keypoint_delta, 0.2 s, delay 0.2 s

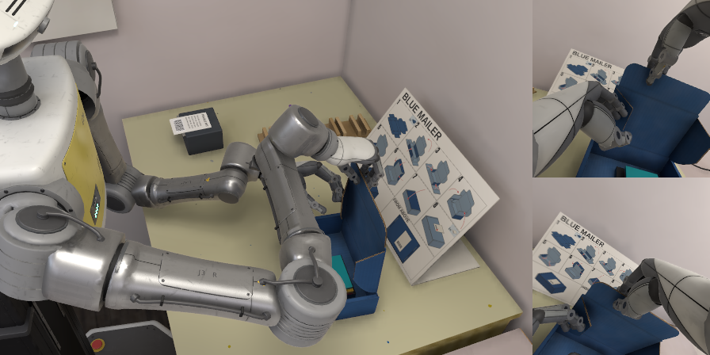R 208 799 798, 24 97 5, 96 -24 17, 0, tips 17 44 134, 24 56 135, 6 57 135, -12 59 131. L 152 900 819, 61 47 -64, -79 25 -57, 31, tips 15 -27 134, 25 -72 135, 7 -77 136, -11 -74 131. Base. Camera 1074, 0 71 71, 100 -1 0

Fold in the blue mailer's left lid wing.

R501505501498501499499501498t499533483i497481491m499490495r501494497 L502492554438504480444519455t500500500i500498501m500503499r500501500 B500500500
